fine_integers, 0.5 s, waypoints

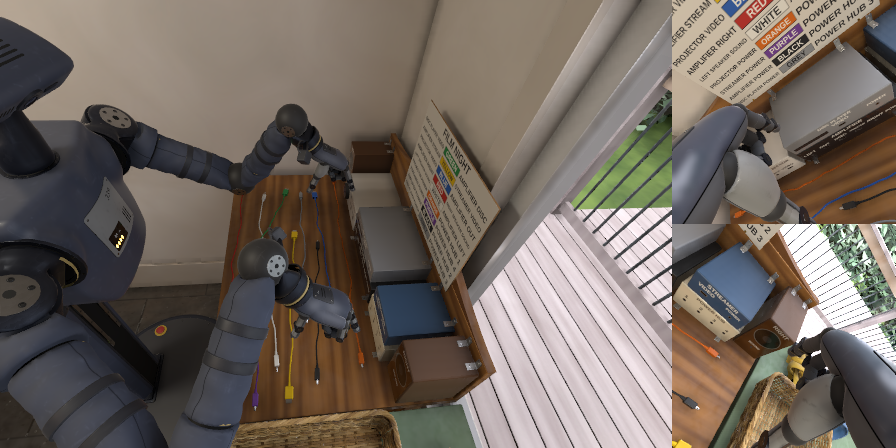R 523 -246 276, -1 -20 -98, 100 -3 0, 72, tips 15 -12 123, 15 106 124, 6 44 74, -10 40 66, -21 39 60. L 593 147 281, 0 0 -100, -100 0 0, 72, tips 15 12 123, 15 -106 124, 6 -44 74, -10 -40 66, -21 -39 60. Base. Camera 446 -505 870, 17 65 -74, 98 -16 9
52291,-24575,27574,21499,20837,-2249,7187,1510,-1229,12299,1541,10551,12378,604,4365,7416,-973,4013,6626,-2105,3905,6001,59284,14710,28084,22202,-22201,3,7185,1511,1229,12299,1542,-10554,12377,606,-4357,7414,-969,-3996,6591,-2097,-3927,5956,0,0,0

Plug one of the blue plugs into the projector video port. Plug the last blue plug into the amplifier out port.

52290,-24737,27602,21502,20837,-2222,7153,1492,-1200,12307,1564,10563,12422,606,4364,7406,-975,4014,6613,-2086,3913,6002,59298,14543,28173,22215,-22212,-12,7151,1502,1197,12309,1564,-10565,12421,608,-4356,7404,-972,-3998,6566,-2075,-3930,5955,-2,0,1252
